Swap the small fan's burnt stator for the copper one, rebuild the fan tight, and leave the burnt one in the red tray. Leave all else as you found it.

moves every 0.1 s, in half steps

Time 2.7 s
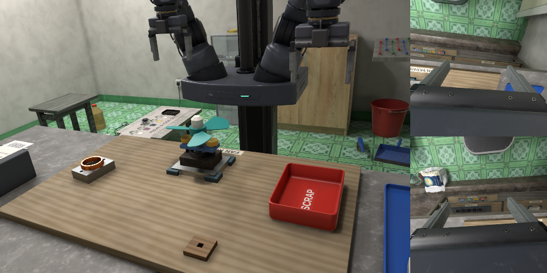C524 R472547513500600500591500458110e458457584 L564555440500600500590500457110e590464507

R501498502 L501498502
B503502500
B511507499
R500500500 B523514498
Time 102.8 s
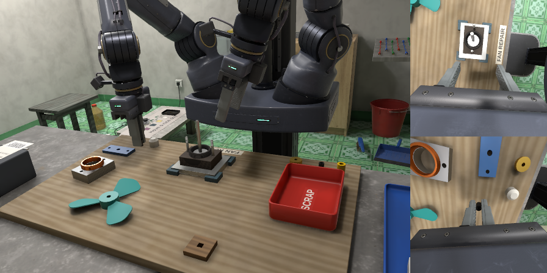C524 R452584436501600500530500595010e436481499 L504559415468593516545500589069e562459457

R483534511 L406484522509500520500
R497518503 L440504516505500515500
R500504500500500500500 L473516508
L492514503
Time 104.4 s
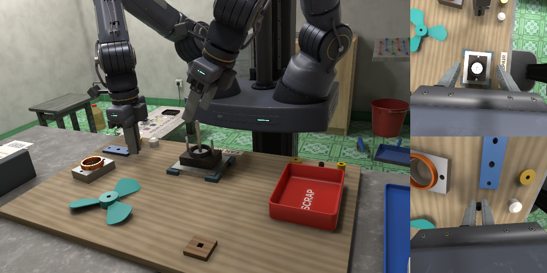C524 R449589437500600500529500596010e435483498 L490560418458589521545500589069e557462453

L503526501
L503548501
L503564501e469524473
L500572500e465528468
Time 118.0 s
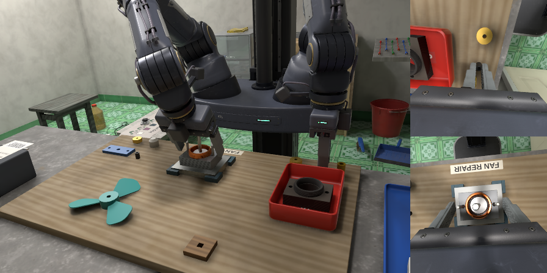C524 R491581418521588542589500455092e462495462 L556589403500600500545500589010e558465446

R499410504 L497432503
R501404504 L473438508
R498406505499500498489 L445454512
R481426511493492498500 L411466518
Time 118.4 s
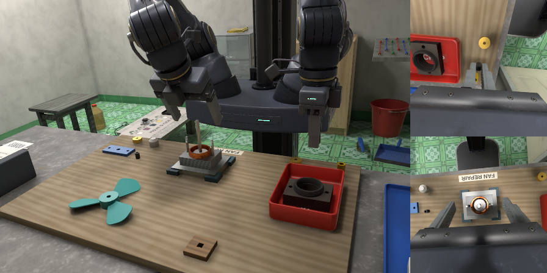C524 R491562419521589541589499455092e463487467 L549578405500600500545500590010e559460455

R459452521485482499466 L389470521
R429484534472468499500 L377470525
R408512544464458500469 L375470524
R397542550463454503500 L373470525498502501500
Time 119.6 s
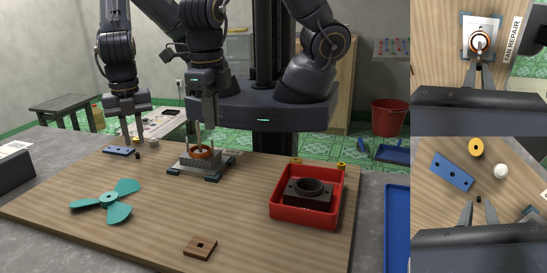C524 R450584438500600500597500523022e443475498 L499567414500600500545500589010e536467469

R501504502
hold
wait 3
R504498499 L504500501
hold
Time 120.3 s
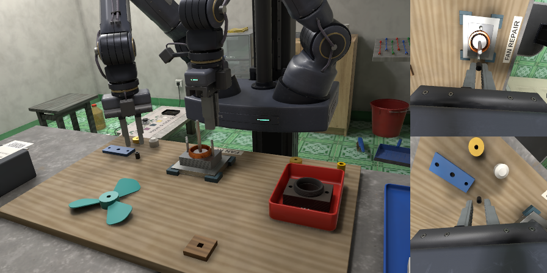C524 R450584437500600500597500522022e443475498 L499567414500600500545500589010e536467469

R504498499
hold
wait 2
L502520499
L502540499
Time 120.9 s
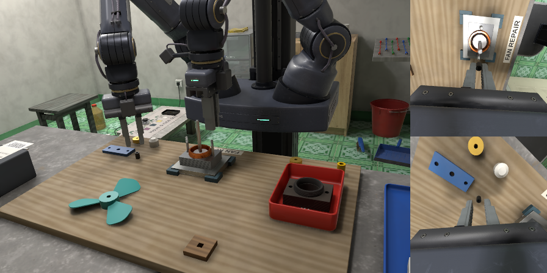C524 R450584437500600500597500522022e443475498 L499568413500600500545500589010e536467468

L502536499
L503516501
L503506501
R503500501 L503508501
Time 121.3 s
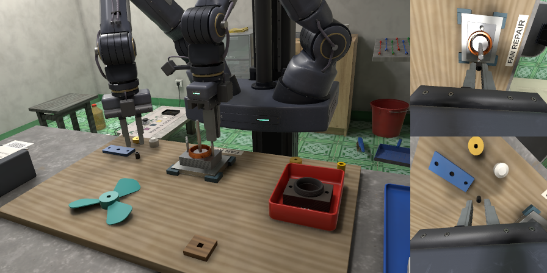C524 R450584437500600500597500522022e443475498 L499574413500600500545500589010e534469467

R503514501 L503524501
R503528501 L503538501
R503536501 L503540501
R500534500 L503532501
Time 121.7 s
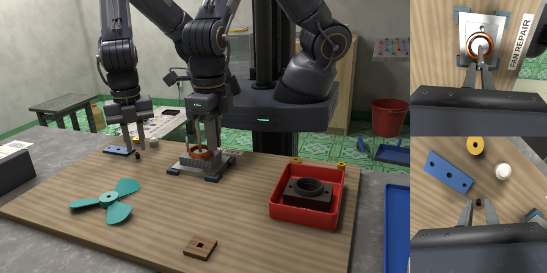C524 R450589437500600500597500523022e442477495 L499580413500600500545500589010e531471465

R503522501 L503518501
R503510501500500500500 L503508501
L503502501
hold
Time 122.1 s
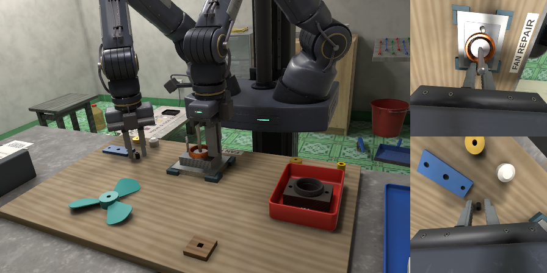C524 R450592437500600500597500522022e441479493 L499583413500600500545500589010e530472464

L503500501
R503498501500500500478 L503500501500500500511
hold
hold
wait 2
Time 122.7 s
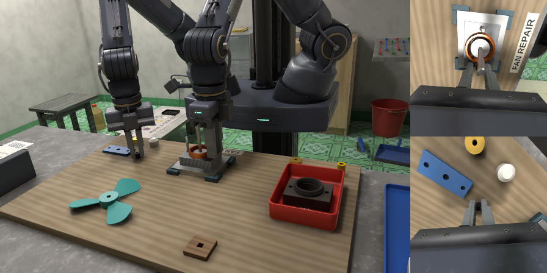C524 R450592437500600500597500522010e441479493 L499583413500600500545500589021e530473464

hold
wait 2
R501488502 L501458502
R504476501500498500500 L506424500500500500503
R519452493500488500500 L528416501500494500500
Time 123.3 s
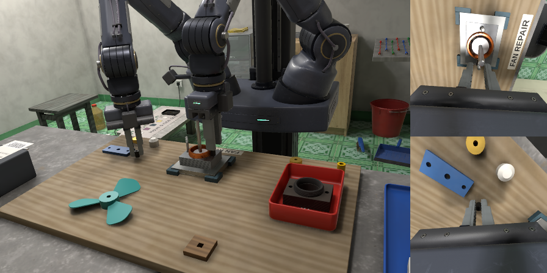C524 R450590437500600500597500523010e441478495 L499576413500600500545500589021e533469466

R539434484500474500500 L559444498500488500508
R564428470500454500500 L594482496500480500500
R586432460500438500500 L617518494500474500503
R600436453500426500500 L630540495500470500500e534486483
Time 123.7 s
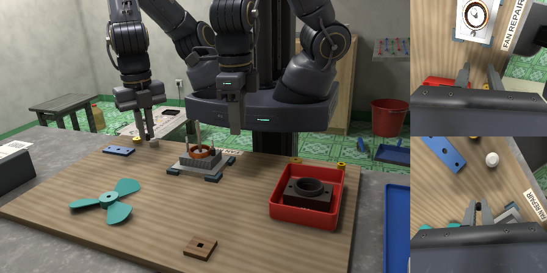C524 R461577432500600500586500550010e445475495 L516571412500600500534500594032e543463467

R599440456500426500500 L628546494500472500503e529492475
R588452462500434500500 L618544496500474500500
R571468468500448500500 L597540497500478500500
R551486477498462501500 L566534499499486498500
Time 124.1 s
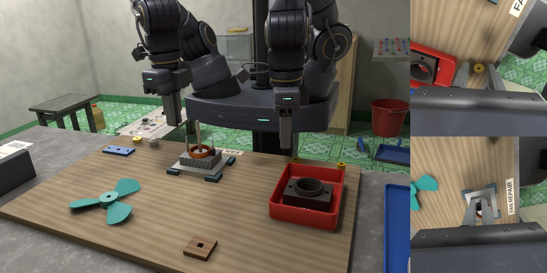C524 R479567423500600500554500584010e450476488 L539580411499600500515500599035e550462461

R529500487498478501500 L532528501499494498500
L511516502
L503506501
hold
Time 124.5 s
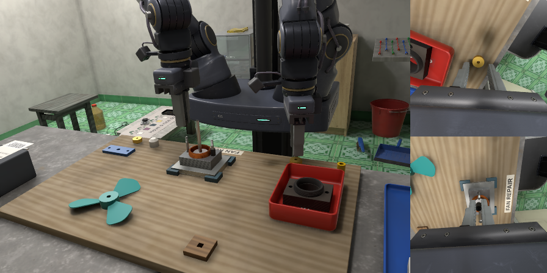C524 R483567421500600500546500589010e451476486 L544584411500600500513500599035e550463458

R501500504500500500500
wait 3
L499498503
hold
hold
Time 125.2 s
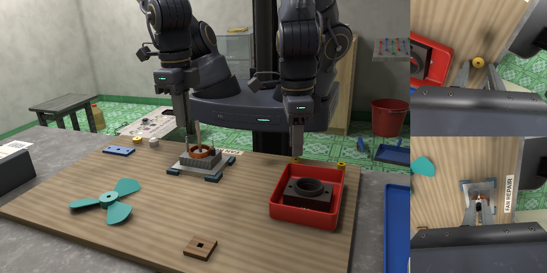C524 R483567422500600500546500589010e451476486 L543584411500600500513500599035e549463458

hold
R501522502e492514490
R501542502
R501540502
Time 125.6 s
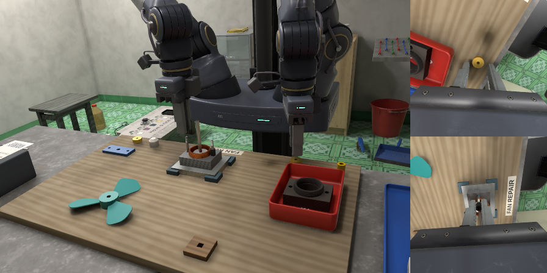C524 R483573422500600500546500589010e450479484 L543584411500600500513500599035e549463458

R501516502
R501506502
R501508502 L501502502
R501524502 L502516499
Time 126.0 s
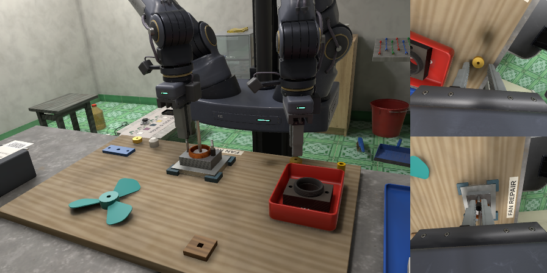C524 R483575422500600500546500589010e450480483 L543585411500600500513500599035e549463458

R501538502 L502530499
R501540502 L501534502
R501530502 L501528502
R501518502 L501518502
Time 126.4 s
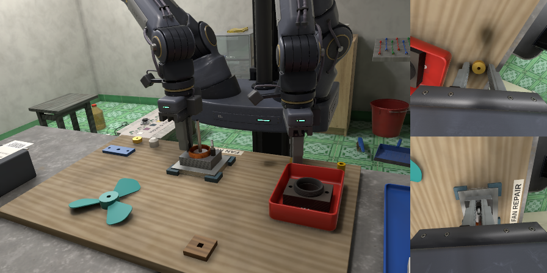C524 R483582422500600500546500589010e450482480 L543591411500600500513500599035e547466453

R501510502 L501510502
hold
hold
hold
R501500502500500500511 L501498502500498500478
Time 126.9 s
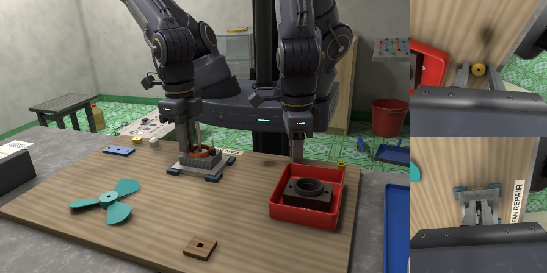C524 R483583422500600500546500589010e450483479 L543592411500600500513500599035e547466452

hold
L501498502500500500500
hold
hold
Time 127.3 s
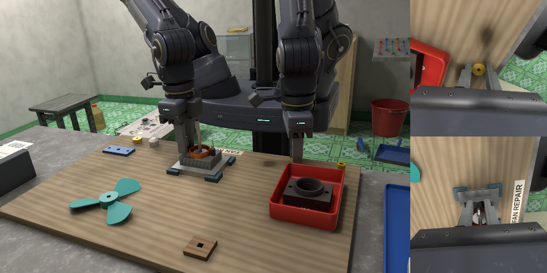C524 R483583422500600500546500589021e450483479 L543592411500600500512500599025e546466452

hold
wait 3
R501460502
R497424503500502500511
R483418512500518500500
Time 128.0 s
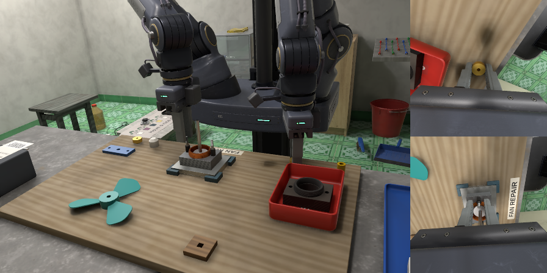C524 R482574422500600500547500588021e450480483 L543592411500600500512500599025e547466452

R460440525500540500533
R427474544500570500500
R399500556500594500540
R389524564502604499538
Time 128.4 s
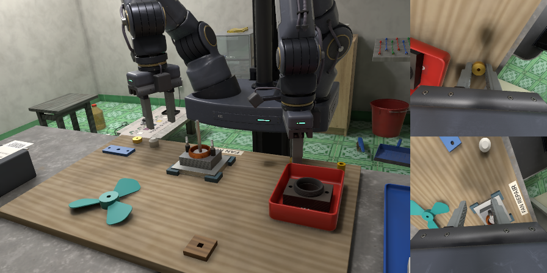C524 R466570431500600500585500552054e448473495 L543592411500600500512500599025e547466452

R387538564500606500538e478490551
R391546563500602500500
R393548562500600500519
R405542554500590500500
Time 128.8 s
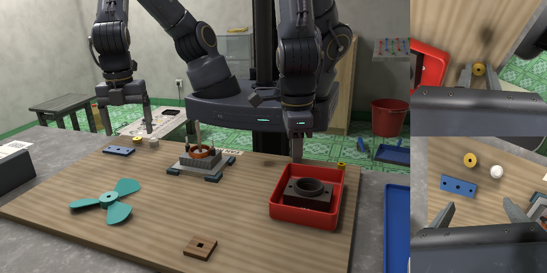C524 R444579443500600500598500483094e445471504 L543592411500600500512500599025e546466452

R423536545500576500500
R453530528500546500500
R476528515500524500500
R495516504
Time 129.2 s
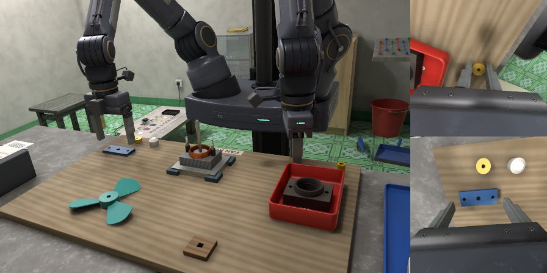C524 R435586448501600500589499454094e442473505 L543592411500600500512500599025e546466452

R501506502501502502503
R503498501
hold
hold
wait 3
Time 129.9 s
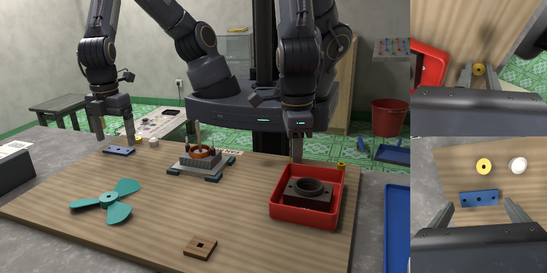C524 R435586448500600500589500454097e442473505 L543592411500600500512500599025e546466452

hold
R503496501
hold
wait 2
R503514501
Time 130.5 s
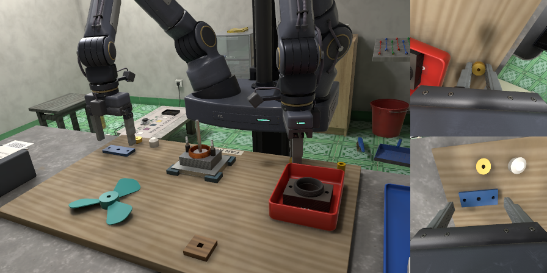C524 R435586448500600500589500454097e442473505 L543592411500600500512500599025e546466452

R503530501
R503534501500498500500
R501526502
R501514502
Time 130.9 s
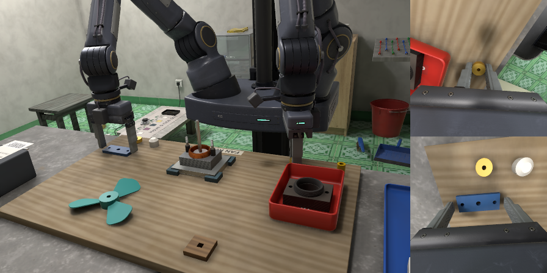C524 R435592448500600500589500455097e441475501 L543592411500600500512500599025e546466452

R503508503
hold
R503500501
hold
R500498500500500500474
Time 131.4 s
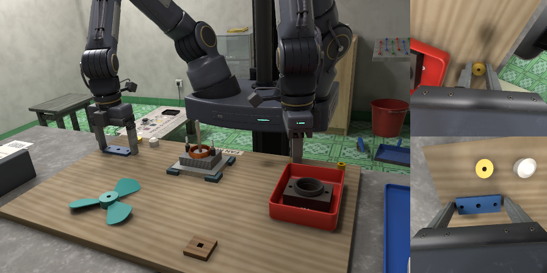C524 R435593448500600500589500455097e440476501 L543592411500600500512500599025e546466452

hold
hold
hold
hold
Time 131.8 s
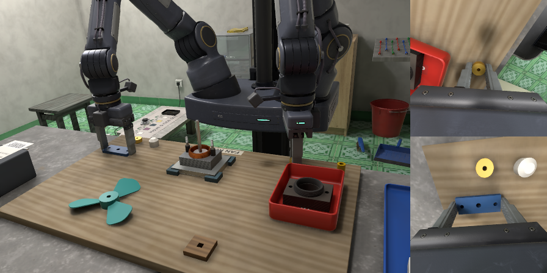C524 R435593448500600500589500455083e440476501 L543592411500600500512500599025e546466452

R503498501
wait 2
R503490501
R504476501
R518446491
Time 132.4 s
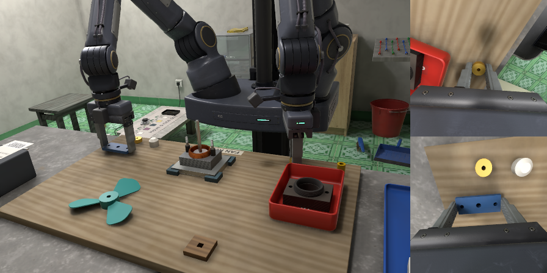C524 R436590448500600500589500455083e441475502 L543592411500600500512500599025e546466452

R537424480
R565420462
R588430449
R597438444 L502500499
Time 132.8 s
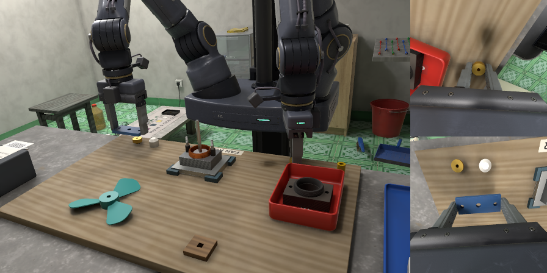C524 R449575440500600500589500455083e448469503 L543592411500600500512500599025e546466452

R600440442
R598440443
R600440440e529500464
R601442440
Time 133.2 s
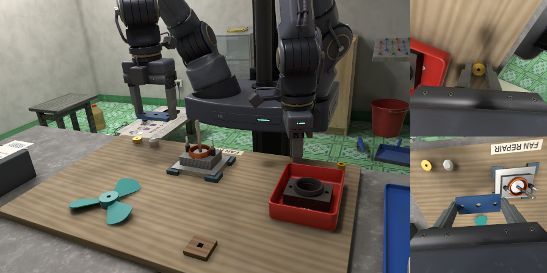C524 R470563427500600500589500455083e455468497 L543592411500600500512500599025e546466452

R598448443
R592456448
R579464454
R555482469499502498500
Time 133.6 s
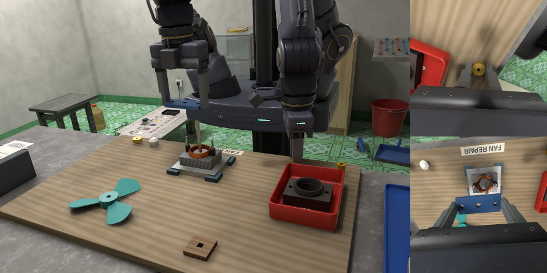C524 R487554417500600500589500455083e463469488 L543592411500600500512500599025e546466452

R532494482
R512500493
hold
R501500502
hold
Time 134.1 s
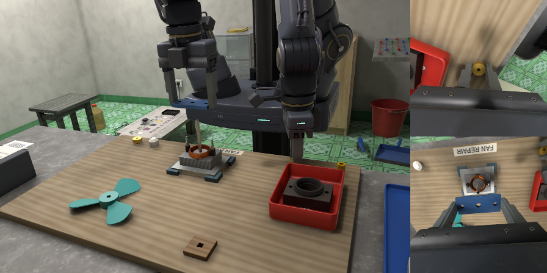C524 R490555415500600500589500454083e465470485 L543592411500600500512500599025e546466452

hold
hold
R499498503
hold
R499500503
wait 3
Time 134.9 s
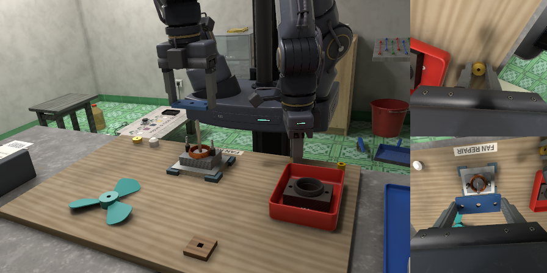C524 R489555415500600500589500454083e465470485 L543592411500600500512500599025e546466452

R503514509498498501500
R507530514
R507538514500498500500
R505536509
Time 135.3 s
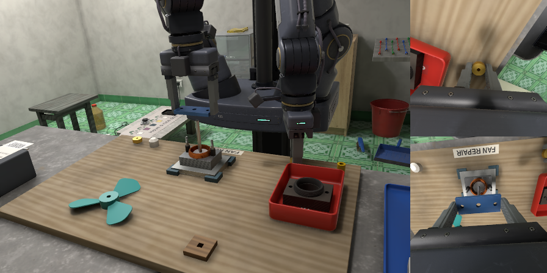C524 R490560417500600500589500455083e465470485 L543592411500600500512500599025e546466452

R502524506
R501512504
R501504502
R501508502
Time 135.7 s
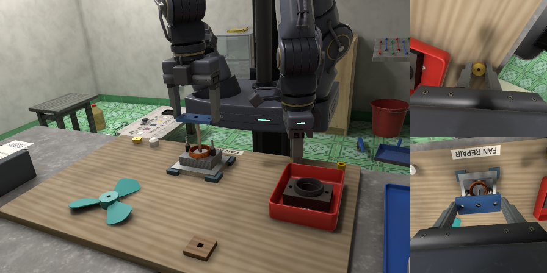C524 R491564418500600500589500455083e465471484 L543592411500600500512500599025e546466452

R501522502
R501536502
R501544502
R500542500
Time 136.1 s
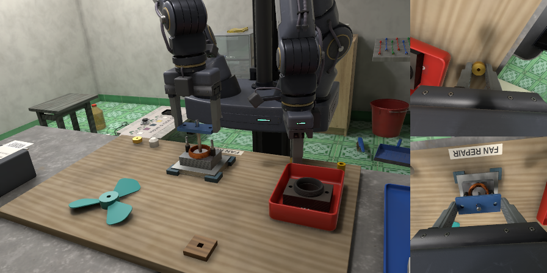C524 R491570417500600500589500455083e465473481 L543592411500600500512500599025e546466452

R501530502
R501514502
R501504502
R499506503
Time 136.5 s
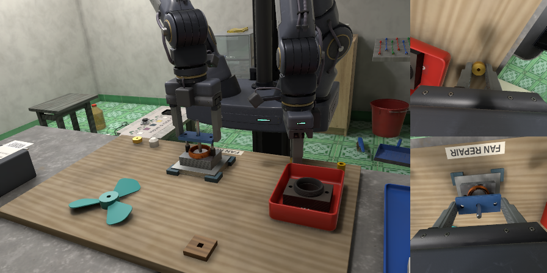C524 R491575417500600500589500455083e465474479 L543592411500600500512500599025e546466452

R499512503
R501520502
R501520502
R501516502
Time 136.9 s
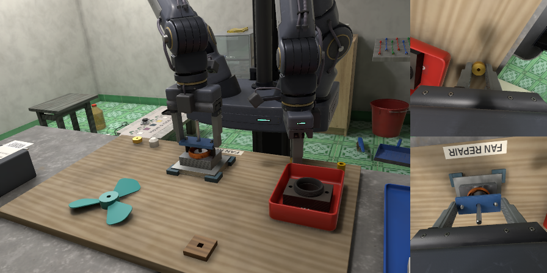C524 R491579417500600500589500455083e465476477 L543592411500600500512500599025e546466452

R501510502
R501506502500500500513
hold
hold
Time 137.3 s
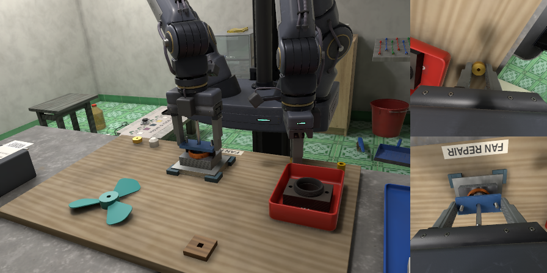C524 R491580417500600500589500455083e465476477 L543592411500600500512500599025e546466452

hold
hold
R501500502
hold
hold
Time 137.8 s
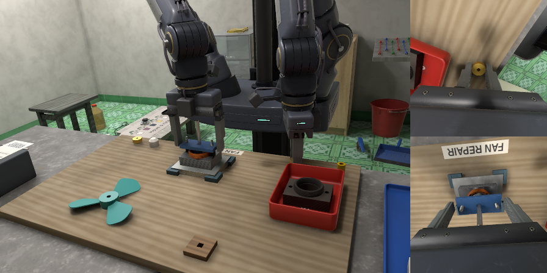C524 R491580418500600500589500455096e465476477 L543592411500600500512500599025e546466452

hold
R501470502e493494511
R501438502e494484524 L501498502
R500412500 L501490502
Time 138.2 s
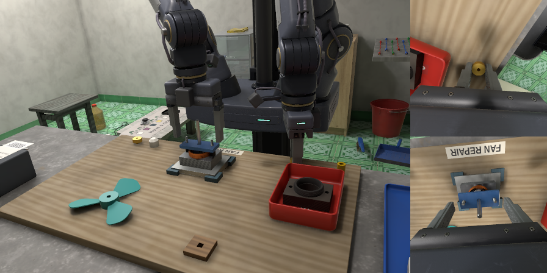C524 R491573417500600500589500455096e464475479 L543592411500600500512500599025e547466452

R498406505500498500493 L496476501
R485422518500488500500 L475454503500494500500
R468446535500474500478 L447434506500488500500
R441480560501454502500 L412428509500482500500
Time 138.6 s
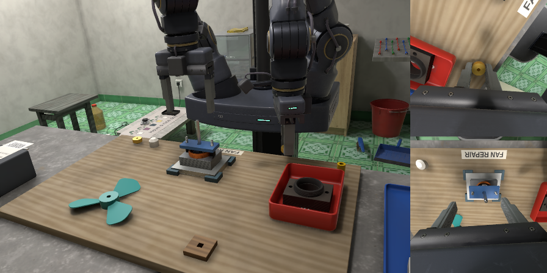C524 R486559422500600500594499466079e462469488 L537582411500600500507500600025e546464460

R420506578501440502477 L389432511500478500500
R412530585500432500500 L376436511500476500500
R414544585500432500490 L376438511500476500500
R417554583500434500500 L386444509501478502500
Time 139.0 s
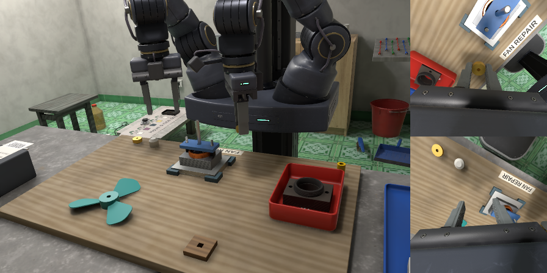C524 R469565438500600500599500513053e453467503 L512569413501600500491500600025e537466472

R419556583501436502490 L403456508501480502500
R419556583501434502500 L430474506501484502500
R422554579501436502494 L460490506
R430550572500444500500 L484498504500496500500
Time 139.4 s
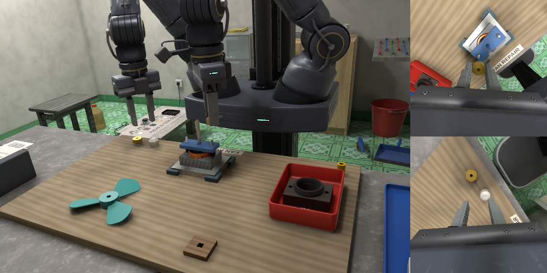C524 R452577455500600500584500554037e447467513 L499564414500600500482500598025e531469476

R443544559500452500500
R466534536501470502500e477514513
R487526516501486502500
R498516505 L504500499
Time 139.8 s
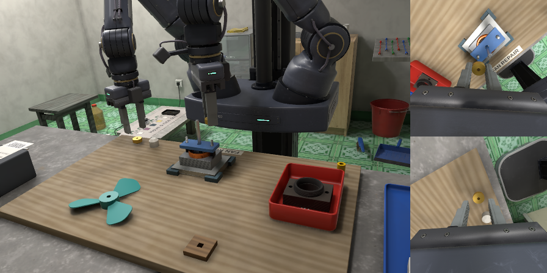C524 R446584461500600500573500569037e442470517 L498565414500600500481500598025e531470476

R501506502500498500500
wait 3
R503498501
hold
R504496501 L504498501
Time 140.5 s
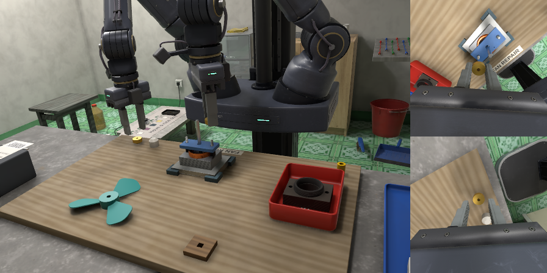C524 R445584461500600500572500569037e442470516 L498565414501600500481500598025e531470476

hold
hold
hold
L500518500
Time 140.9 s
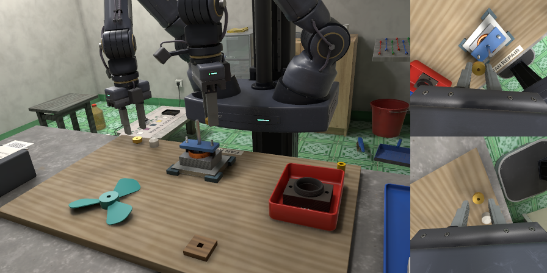C524 R446584461500600500572500569037e442470516 L499565414500600500481500598025e531470476

L500536500
L500540500
L500532500
L503520501499500503500
